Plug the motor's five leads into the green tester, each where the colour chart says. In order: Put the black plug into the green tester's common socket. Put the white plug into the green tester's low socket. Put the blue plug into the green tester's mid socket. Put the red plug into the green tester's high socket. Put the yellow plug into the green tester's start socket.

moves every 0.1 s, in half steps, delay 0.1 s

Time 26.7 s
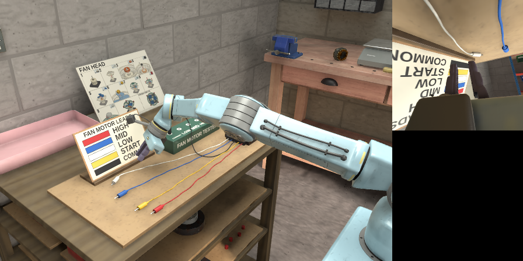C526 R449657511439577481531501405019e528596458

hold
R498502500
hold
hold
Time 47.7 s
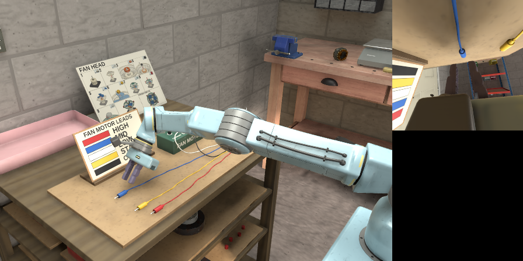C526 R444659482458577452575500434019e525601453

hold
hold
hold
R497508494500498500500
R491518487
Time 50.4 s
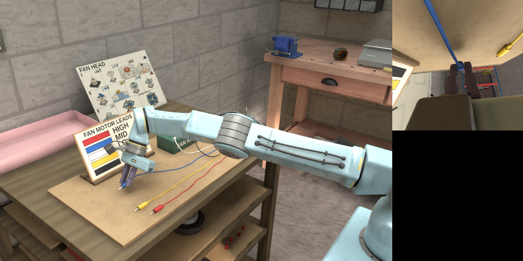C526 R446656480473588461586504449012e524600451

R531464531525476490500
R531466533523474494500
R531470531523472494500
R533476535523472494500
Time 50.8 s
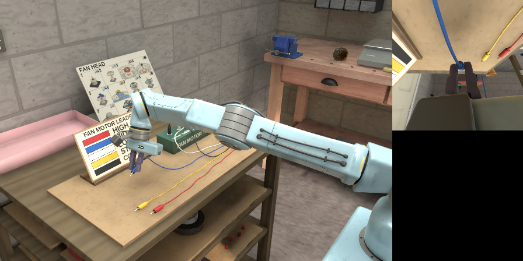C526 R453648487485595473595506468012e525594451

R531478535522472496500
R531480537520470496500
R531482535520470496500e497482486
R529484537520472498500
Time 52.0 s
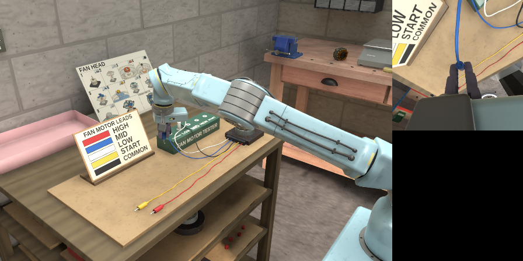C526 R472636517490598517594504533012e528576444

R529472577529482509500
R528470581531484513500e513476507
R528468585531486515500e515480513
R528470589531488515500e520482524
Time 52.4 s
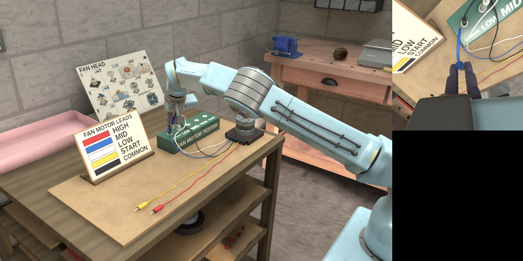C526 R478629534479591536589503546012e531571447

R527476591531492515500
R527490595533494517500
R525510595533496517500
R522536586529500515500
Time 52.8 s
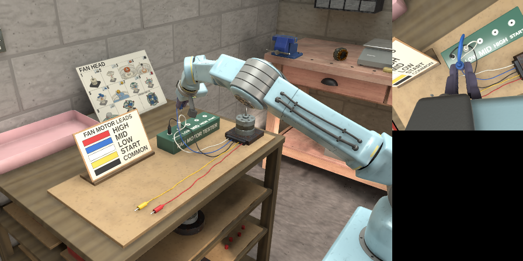C526 R484626554466577554585501552012e536569456

R517556570521504512500
R511566551515506509500
R507566535510508505500
R502554518504506502500
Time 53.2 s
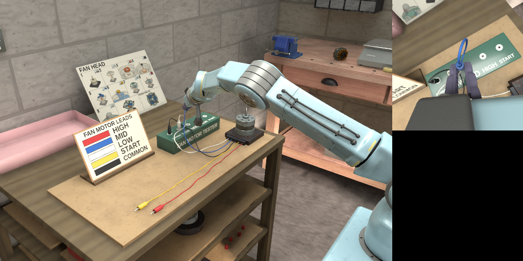C526 R488639569463565566587499549012e538577465

R499538510502504502500
R501520506
R500510502
hold
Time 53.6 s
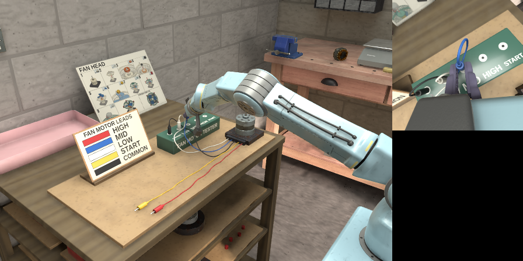C526 R488645571464564567588500548012e538581467

hold
hold
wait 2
R512486503
R523470508
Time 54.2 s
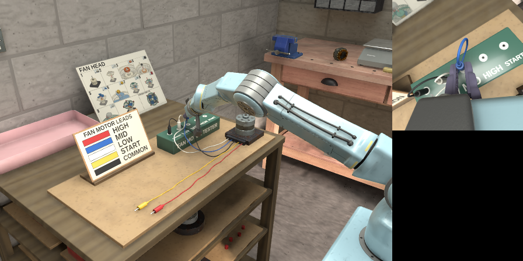C526 R489644571464564567588500548012e539579467

R537450516e518464502
R544440518
R544440518
R541446516
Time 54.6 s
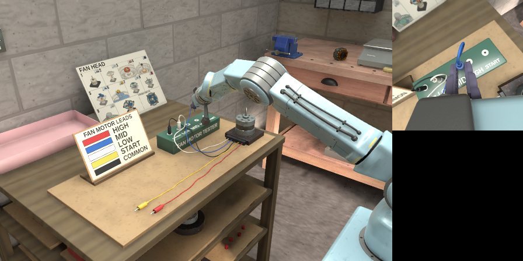C526 R499630575464564567588500548012e544570468

R532468501
R524488484
R513512469
R502532460
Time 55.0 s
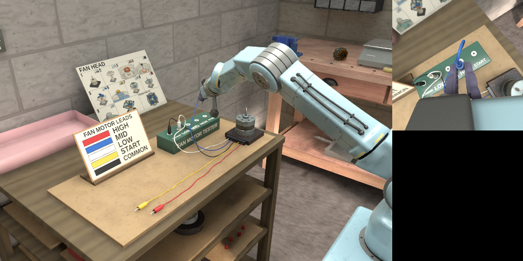C526 R503629571463564568588500548012e548562467

R492542461
R485540470
R481532488
R478522504
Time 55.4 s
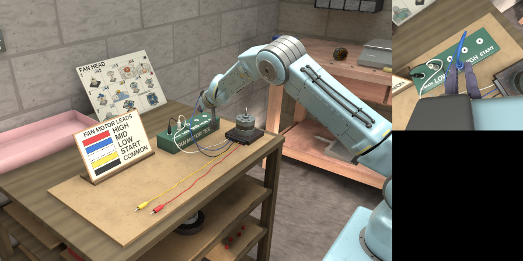C526 R500637566464564568588500547012e551561469

R467522513
R460526516
R458528516
R464522515
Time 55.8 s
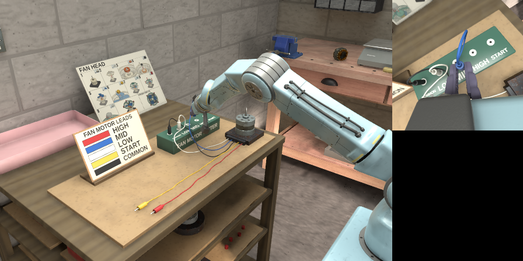C526 R492642569464564567588500548012e541574467

R473516509
R483510504
R494504503
hold
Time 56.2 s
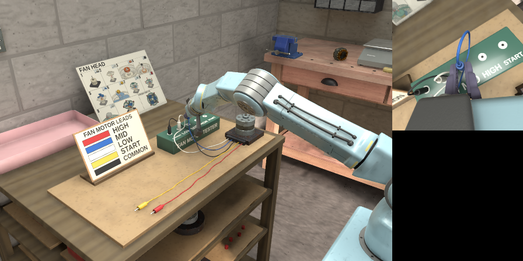C526 R488645570463564567588500548012e538580467

R500500502
hold
hold
hold
R498496500500496500500
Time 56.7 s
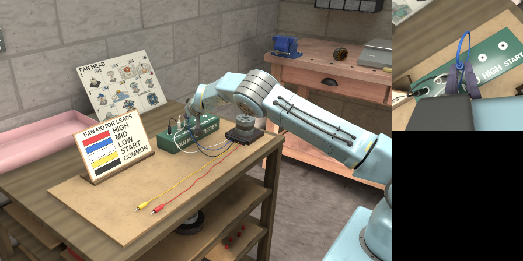C526 R488645571463564567588500548012e538581467

R494490499500490500500
R490480501500478500500
R484474500500468500500e541472534
R484472500500464500500
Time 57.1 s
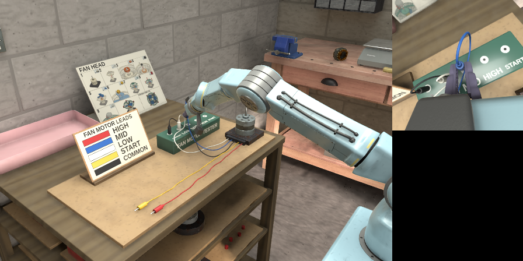C526 R487642571456564563582500558012e544576472

R482478500500462500500
R484484502500462500500
R483494504500462502500
R483504504500462502500
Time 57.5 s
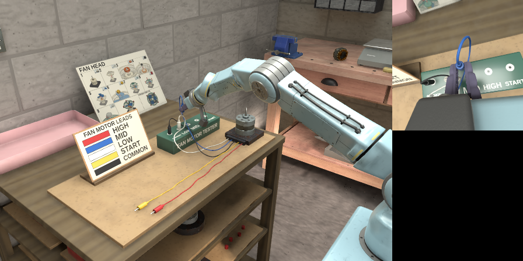C526 R482638571438564546559500580012e552576480

R487512505500462500500
R492520503500462500500
R500526504500466500500
R524526498500482500500
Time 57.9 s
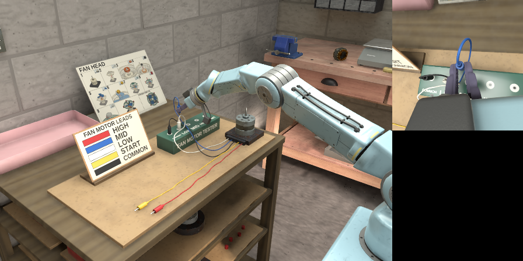C526 R481641572429564529538500593012e557587489

R545522488
R542512486500502500500
R523506492
hold
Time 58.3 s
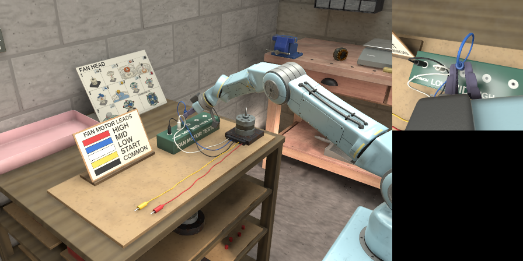C526 R488645570428564526534500594012e561580490

hold
R500500500
hold
hold
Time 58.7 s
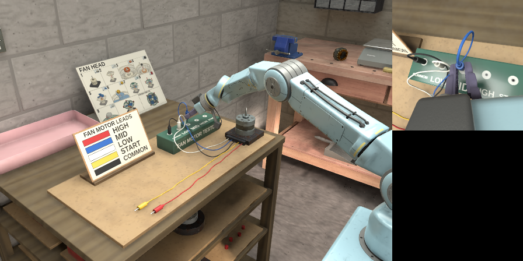C526 R489645570428564526534500594012e561580490

R502504500
R504510500
R504512500
R502512500
R500512498
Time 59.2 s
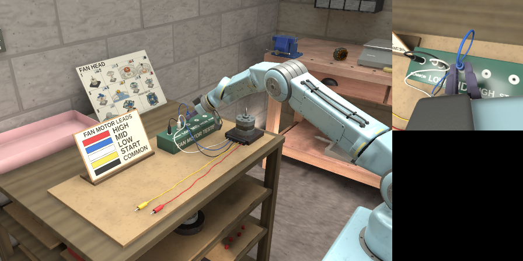C526 R489647570428564526534500594012e562581490

R500512500
R500510500
R500508500
R500508500
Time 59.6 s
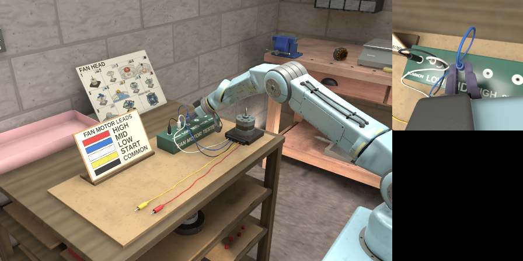C526 R489649570428564526534500594012e562582491

hold
hold
hold
R500516500e492510497
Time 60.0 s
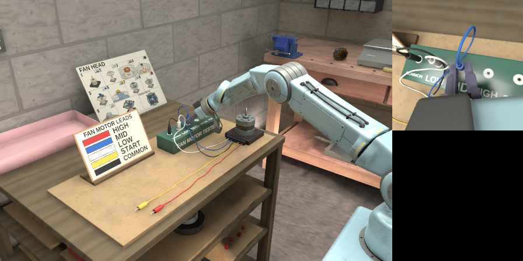C526 R489649570428564526534500594012e562582491

R500528500498500498500
R500536500498500496500
R500540500499500494500
R500542500
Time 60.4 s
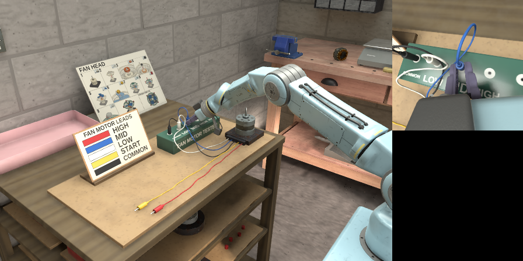C526 R489651570428564527534499594012e561584491

R500538500
R500518502496500498500
R500502502498500500500
R498496502
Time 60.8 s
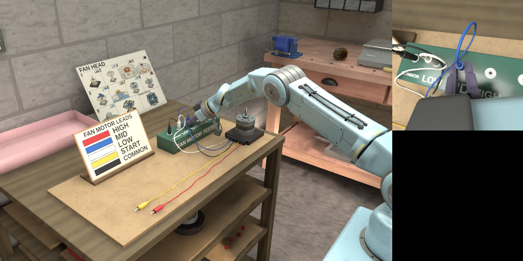C526 R489652570428564526534501594012e561584491

R498492502
R498490502502500500500
hold
hold
R500500500500500500500
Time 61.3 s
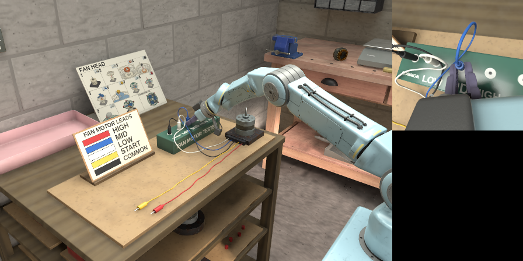C526 R489652570428565526534500594012e561584491

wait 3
R500500500500500500510
R500500500500500500507
hold
hold
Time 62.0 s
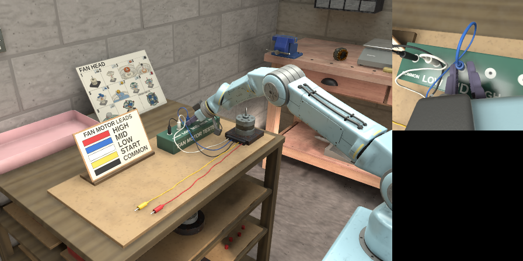C526 R489652570428565525534501594019e561584491

hold
hold
R500492500
R502482500500502502500
R507468493496504500500
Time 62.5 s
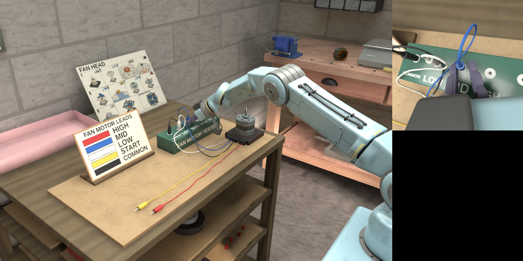C526 R490649570428564526535501594019e561582491

R511456485492508497500
R511448469484514496500
R510450457476520494500
R507460448473522493500
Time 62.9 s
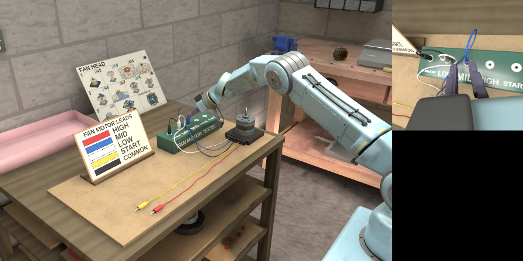C526 R492640564433569525544510589019e560570484

R502468442473524493500
R500478440471524491500
R496486439471524491500
R496492439471524491500
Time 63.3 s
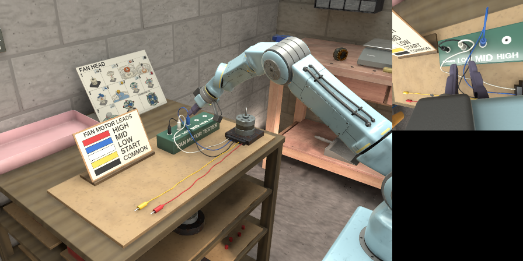C526 R492634551441578521560525576019e555560473

R494494437471522491500
R492496437471522493500
R492500439473524493500e472490455
R490502437473524491500
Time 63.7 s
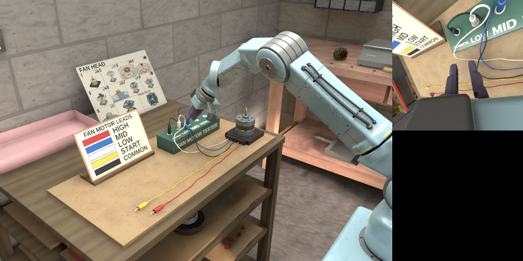C526 R491633537449585514574536557019e549556462

R490502435471522491500
R490504437471522493500
R490506437473524493500
R488508435473524493500
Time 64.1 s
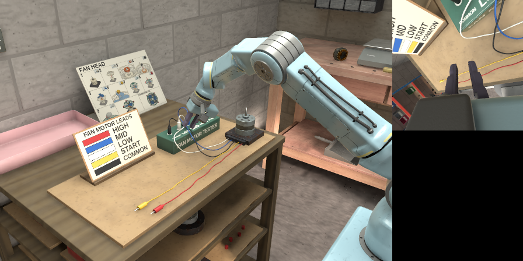C526 R488634523455589503585541534019e545554454

R490508437471522493500
R490508439471522491500
R488508435471522491500
R486510434473524493500
